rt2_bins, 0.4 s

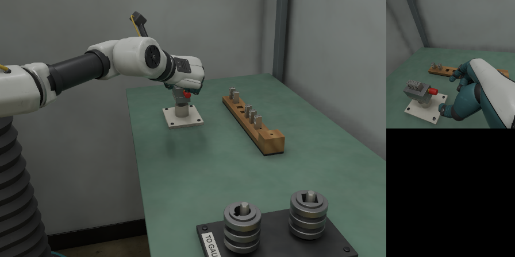R 502 -375 150, 35 63 -70, 91 -41 9, 33, tips 15 14 124, 15 81 125, 6 43 75, -10 40 66, -22 39 59. Base. Camera -2 -1071 452, 54 71 -45, 78 -62 -4

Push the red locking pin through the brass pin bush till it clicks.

0 127 127 131 128 128 128 169 128 128 128 127 127 128 128 128 128 128 128 128 128 128 128 128 128 128
